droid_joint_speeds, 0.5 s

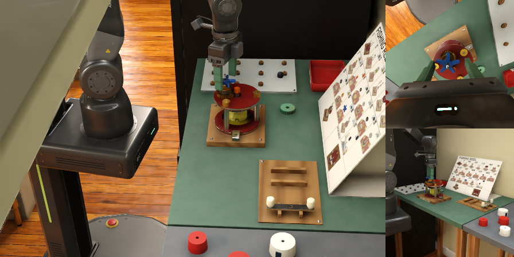R joints -23 14 108 0 58 37, 393 70 151, 0 0 -100, 23 97 0, 73. Torso joints 464. Base. Camera 729 -1367 1041, -24 78 -58, 96 26 -4

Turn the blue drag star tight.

[0.00, -0.03, 0.03, 0.00, -0.01, -2.10, 0.34, 0.000, 0.000, 0.000, 0.000]
